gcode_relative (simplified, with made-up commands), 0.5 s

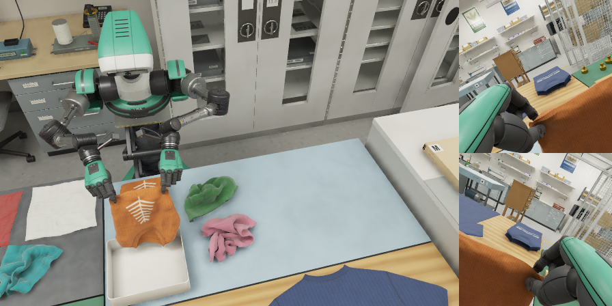R 764 -69 1079, 40 28 -87, 90 6 43, 0, tips 17 41 123, 16 58 125, 7 45 63, -11 42 56, -22 41 51. L 755 97 1076, 44 -22 -87, -90 -7 -43, 0, tips 17 -41 123, 16 -56 125, 6 -45 63, -10 -43 56, -22 -42 51. Base. Camera 1596 173 2077, -69 13 -71, 19 98 -1

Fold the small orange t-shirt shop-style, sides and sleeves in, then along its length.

T1 G91 G1 X-0.9 Y0.2 Z-0.4
T2 G91 G1 X-0.9 Y-0.3 Z-1.4
